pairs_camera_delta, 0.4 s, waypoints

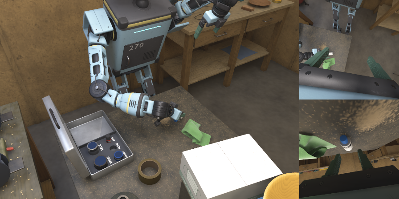R 154 68 1272, 51 12 85, -75 -43 51, 48. L 263 -311 1117, -22 46 86, 85 -33 40, 110. Base. Camera 930, 0 -76 -65

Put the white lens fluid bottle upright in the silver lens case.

R: position x=+2 y=+27 z=+23 | base forward=+0 left=+0 turn_left=+0.0
